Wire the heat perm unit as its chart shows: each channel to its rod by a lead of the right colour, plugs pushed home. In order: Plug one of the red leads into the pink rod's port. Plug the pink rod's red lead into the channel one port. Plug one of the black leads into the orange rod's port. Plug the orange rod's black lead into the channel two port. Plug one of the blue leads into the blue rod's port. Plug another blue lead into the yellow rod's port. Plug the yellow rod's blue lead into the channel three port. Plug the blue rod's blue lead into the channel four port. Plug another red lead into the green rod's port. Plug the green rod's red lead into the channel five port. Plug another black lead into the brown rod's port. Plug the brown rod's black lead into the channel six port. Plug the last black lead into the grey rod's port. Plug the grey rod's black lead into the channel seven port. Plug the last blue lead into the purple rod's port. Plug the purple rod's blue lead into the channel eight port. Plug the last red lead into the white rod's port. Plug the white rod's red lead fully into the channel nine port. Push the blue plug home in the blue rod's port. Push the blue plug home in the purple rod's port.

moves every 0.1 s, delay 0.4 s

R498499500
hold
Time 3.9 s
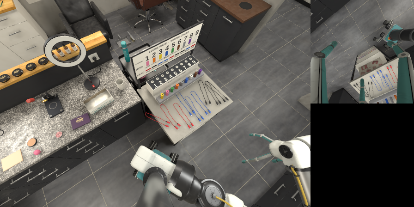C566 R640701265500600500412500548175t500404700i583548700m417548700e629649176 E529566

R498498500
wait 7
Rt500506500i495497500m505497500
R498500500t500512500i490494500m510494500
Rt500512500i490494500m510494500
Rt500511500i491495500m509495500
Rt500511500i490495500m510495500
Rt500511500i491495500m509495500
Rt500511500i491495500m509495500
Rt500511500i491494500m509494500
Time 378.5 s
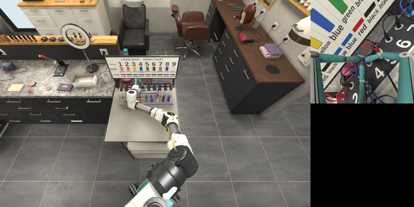C558 R461751470515545588516587453020t500483668i514508667m486508667e522713350 E458557

R502501502t500501499m500501501
hold
Rt500503500i497499500m502500501
Rt500505500i496498500m504498500
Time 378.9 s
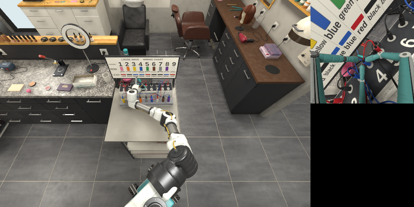C558 R461753474515545588516587453020t500483668i514508667m486508667e519713351 E458557

Ri496498500m504498500
Rt500501499i496497500m504498500
Ri496497500m500501500
Rt500502499i499500500m501500500
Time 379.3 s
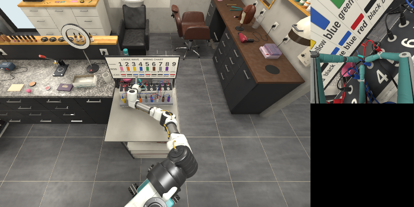C557 R461753474514545588516587453018t500484668i513507667m487507667e519713351 E458557

Rt500507497i495498497m505498497
hold
hold
Rm503499499
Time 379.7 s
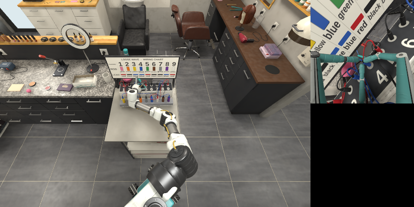C557 R461753474515545588516587453013t500484668i509505668m489506668e519713351 E458557

hold
hold
hold
hold
hold
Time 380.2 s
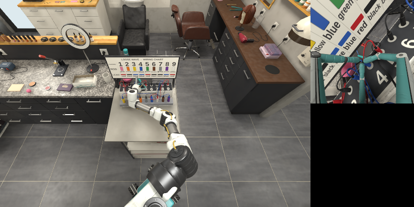C557 R461753475515545588516587453009t500486668i509505667m493504665e519713351 E458557

hold
Ri497498498
Rt500502499i500500499m498502502
Rt500499499i504502500m494504502
Rt500498500i506503501m493504503
Rt500498500m493504502
Rm495504502
hold
R500499499m496504502
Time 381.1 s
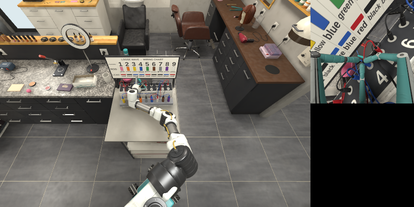C558 R461753475515545588516587453013t500485667i511506667m490505666e519713351 E458557

hold
R500498500
R500498501t500502501i497499500m501501501
Rt500504501i495497500m504498501
Rt500505500m504498500
Rt500506500i496497500m505497500
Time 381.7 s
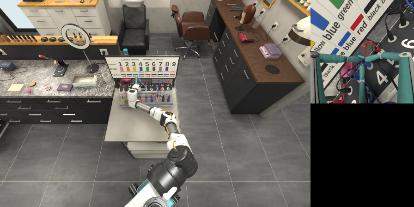C558 R461753475515545588516587453020t500484667i514508668m486507667e519713351 E458557

Rt500506499i495497500m500500499
Rt500504498i496498498m503498498
Rt500509493i490494493m510495494
Rt500514490i484491489m516491490
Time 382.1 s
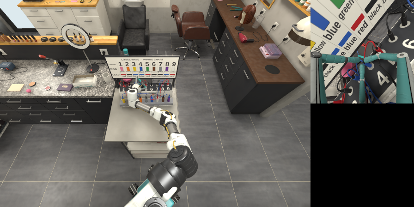C558 R461753475515545588516587453012t500487668i510506668m489506668e519712351 E458557

Rt500515491i483490489m516492490
Rt500511493i486492492m512495493
Rt500506497i491496496m508498497
Rt500507496i489495495m509498496
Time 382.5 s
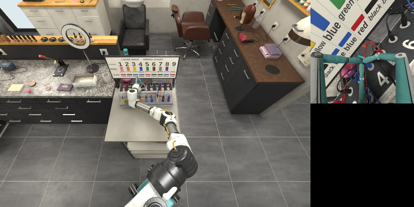C558 R462753475515545588516587453004t500491666i507504666m493502665e519712351 E458557

Rt500505498i493497497m506499498
Rt500507497i491495496m508498497
Rt500508495i489494494m509497495
Rt500510494i487493493m511496494
Rt500511493i485492492m513495493
Rt500512492i484492490m514494492
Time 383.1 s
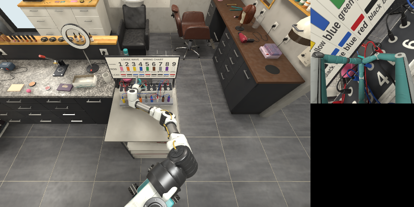C558 R461753475515545588516587453002t500492666i507503666m494501665e519712351 E458557

Rt500513492i483491490m515494492
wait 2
R500499499m515494491
R500499500
R500499501
R500500501
R500503500
R501506500
R501509499
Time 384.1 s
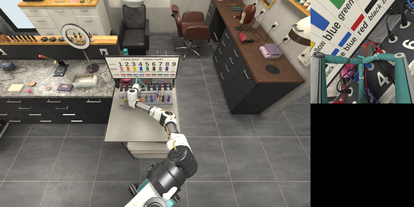C558 R461753475515545588516587453000t500494666i506503666m494501665e518712351 E458557

R501512500
R500514499
R501515500
R501515500
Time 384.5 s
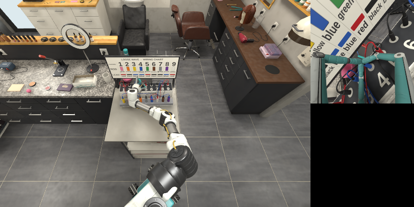C557 R462754477515545588516587453000t500494666i506502666m494499665e518712352 E458557

R501514501
R501511500m515497492
R501508499
R501505499
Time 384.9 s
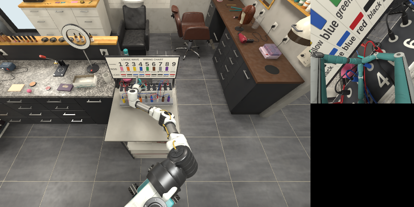C557 R461755478515545588516587453001t500493665i507500665m494498665e517712353 E458557

R501503498
R501503498
hold
hold
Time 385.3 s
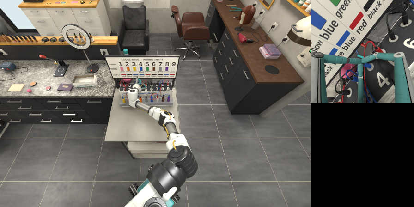C557 R462755478514546588516587453001t500492665i507500665m494498665e517712353 E458557

R500502498
R500500498
R500498498
R500497498
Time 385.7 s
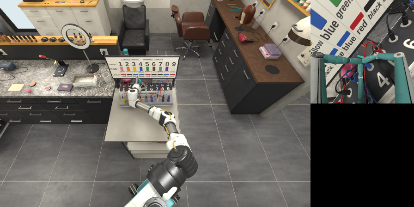C557 R462754477515546588516586452000t500493665i507501665m494498665e517712352 E458557

R500495498
R500494498
hold
Rm515495491
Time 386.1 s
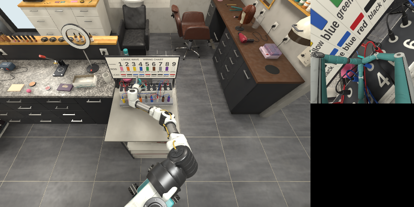C557 R462754476515546588516586452000t500494665i506502666m494499665e518712352 E458557

Rt500508496i488494495m511498495
Rt500504499i492497498m506500498
Rt500504498
R500498499t500506497i490495495m509498496
Rt500508495i488493493m512497493
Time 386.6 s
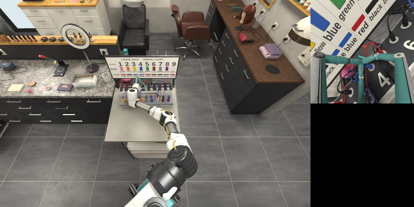C558 R462753476515545588516586453000t500495665i506502665m495499665e518712351 E458557

R500497499t500510494i486492492m514496492
R500496498t500511493i485491490m515495491
R500494498t500510494i486492492m514495492
R500494498t500505497i491495495m509498496
R500494498t500504498i492495496m508498497
Rt500506497i491494495m510497495
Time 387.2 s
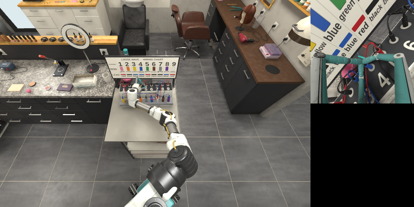C558 R462753476515545588516587453000t500495666i505503667m494500666e518712351 E458557

Rt500507496i489493493m512496493
Rt500509494i487491491m514494491
Rt500510494i486490490m515493490
R500496498t500511492i483489488m518492488
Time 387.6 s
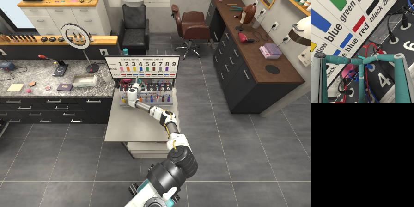C558 R462752475515545588517587453000t500496666i505504667m493501667e519712351 E458557

R500495498
R500494498
R500493498
R500493498
R500493498
Rt500510493
hold
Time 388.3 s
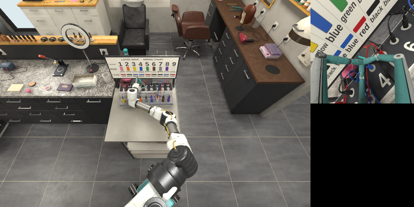C558 R462751475515545588517587453000t500497665i504505667m493502667e519712351 E458557

hold
hold
R500498497m518491489
R500501497t500505496i490491492m512494492
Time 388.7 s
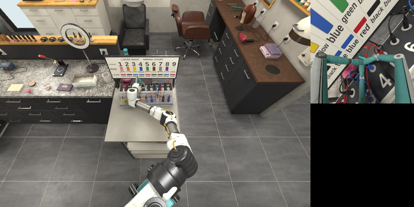C558 R462751475515545588517587453000t500498665i504505667m493502667e519712351 E458557

R500503495t500495500i501498497m502500497
R500504494t500488502i508503500m494505500
R500505494t500488503i509504501m493506501
R500506496i509503501m492507502
Rt500498501i503501501
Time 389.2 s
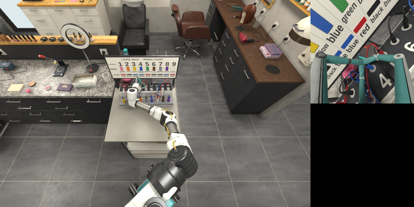C558 R462751475515545588516587453000t500497665i504504667m493502667e519712351 E458557

R500502498m497503501
hold
Rt500503500i497499500
Rt500505500i495497500m500501500
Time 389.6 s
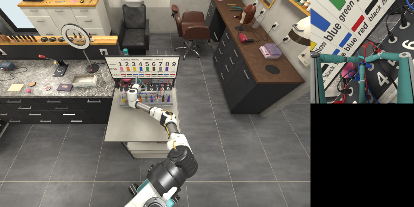C558 R462753475515545588516587453019t500484668i514508667m486507667e519712351 E458557

Rt500505500
Rt500505500i495497500
Rt500506500i495497500
Rt500506499
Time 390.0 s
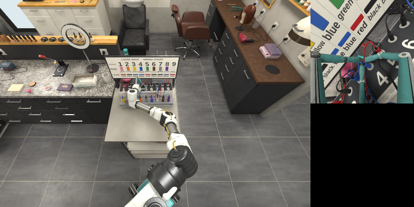C558 R462753475515545588516587453017t500486668i512507668m485508667e519713351 E458557

Rt500502499i499500499m501500500
Rt500507495i493496495m508496497
Rt500512492i487492491m514492493
Rt500515490i483490488m517491490
